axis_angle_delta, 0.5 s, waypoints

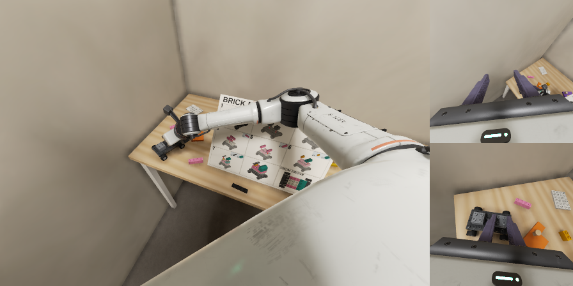R 637 -65 55, 65 21 -73, 31 -95 0, 30. L 474 201 494, 75 4 -67, 21 -96 17, 72. Base. Head -27 49. Camera 136 -35 542, 59 -30 -75, -45 -89 0

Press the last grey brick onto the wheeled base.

right position: -0.1 -0.2 -0.4; rotation: -0.29 0.96 -0.04 0.9; gripper: 0.0
left position: 0.2 0.0 -0.1; rotation: 0.09 1.00 -0.02 0.2
base: 0.0 0.0 0.0
